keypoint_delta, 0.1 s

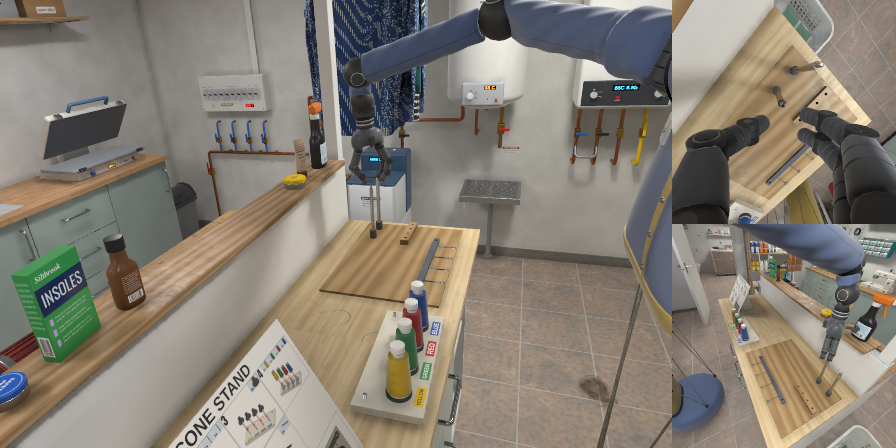R 90 491 1544, 9 99 7, 94 -11 32, 38, tips 0 -31 177, 15 29 178, -15 30 178. Base. Camera 1600, -3 39 92, 100 7 0

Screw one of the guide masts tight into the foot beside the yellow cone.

R498498509496502502503499508t500500500i500500500m500500500 B500500500
